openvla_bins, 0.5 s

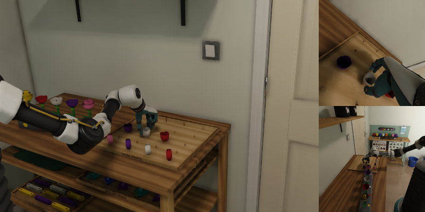R -61 100 1520, 5 93 37, 54 -34 77, 50, tips 15 14 125, 24 80 126, 6 80 125, -10 40 66, -21 39 59. Base. Camera 693, -5 -93 -37

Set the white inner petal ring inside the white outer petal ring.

128 128 128 128 128 128 84 128 135 128 128 119 128 128 120 128 128 128 128 128 128 128 128 128 128
